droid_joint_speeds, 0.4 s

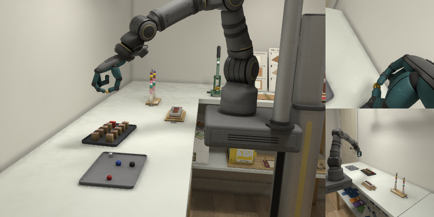R joints -56 17 -20 100 -11 28 27, 467 300 982, 0 0 -100, 94 34 0, 2, tips 15 29 90, 16 49 92, 5 38 52. Torso joints 516. Base. Camera 182 1262 1174, 12 -97 -23, -99 -13 3

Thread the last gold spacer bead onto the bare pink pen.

[0.56, -0.11, 0.00, 0.08, 0.37, -0.04, -0.63, 1.00, 0.000, 0.000, 0.000, 0.000, 0.000, 0.000, 0.000, 0.000, 0.000, 0.000, 0.000, 0.000, 0.000]
